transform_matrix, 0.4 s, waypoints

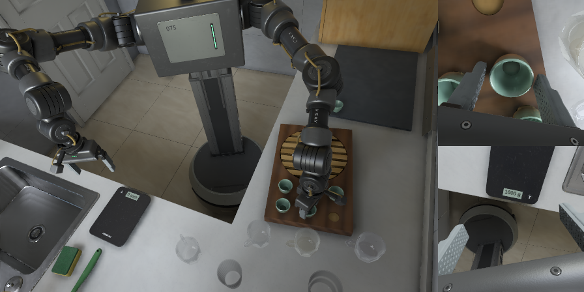R 550 -343 297, 0 0 -100, 0 -100 0, 110. L 643 338 77, 0 0 -100, 70 -71 0, 58. Base. Camera 1072 175 1010, -62 -12 -78, 1 99 -16
right matrix: 1.000 0.000 -0.001 0.550 0.000 -1.000 0.000 -0.343 -0.001 0.000 -1.000 0.297; gripper: 0.110
left matrix: 0.711 0.703 0.002 0.643 0.703 -0.711 -0.002 0.338 0.000 0.002 -1.000 0.077; gripper: 0.058
base: 0.000 0.000 0.000

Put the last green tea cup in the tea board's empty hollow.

right matrix: 1.000 0.000 0.000 0.550 0.000 -1.000 0.000 -0.343 0.000 0.000 -1.000 0.297
left matrix: 0.711 0.703 0.000 0.615 0.703 -0.711 -0.001 0.361 -0.001 0.001 -1.000 0.115
